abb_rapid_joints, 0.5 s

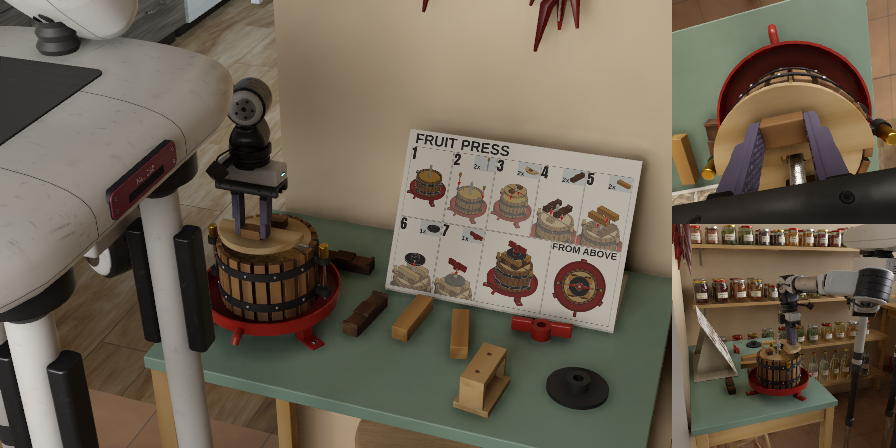R joints -61 106 81 139 68 85 -77, 526 -60 211, -9 0 -100, 1 100 0, 35. Torso joints 636. Base. Camera -825 -750 1113, 80 32 -51, 36 -93 -3
MoveAbsJ [-60.8,106.0,80.8,138.5,67.7,85.1,-77.0], vmax, fine, tool0;
g_MoveTo 35.1;
Set_torso [635.8];
Set_base [0.0,0.0,0.0];

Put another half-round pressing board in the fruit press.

MoveAbsJ [-58.7,104.0,84.8,133.4,65.9,86.4,-73.2], vmax, fine, tool0;
g_MoveTo 0.0;
Set_base [0.1,0.0,0.0];
